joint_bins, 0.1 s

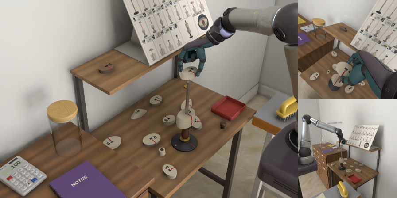R joints -53 25 -79 109 -108 -62 116, 507 41 351, -7 30 -95, 97 25 1, 30, tips 15 15 125, 15 75 125, 6 45 62, -10 43 56, -22 42 51. Torso joints 664. Base. Camera -146 976 1070, 54 -59 -60, -74 -67 0

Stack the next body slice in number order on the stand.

131 130 132 130 132 129 124 39 128 128 128 128 128 128 128 128 128 128 128 128 128 128 128 128 128 128 128
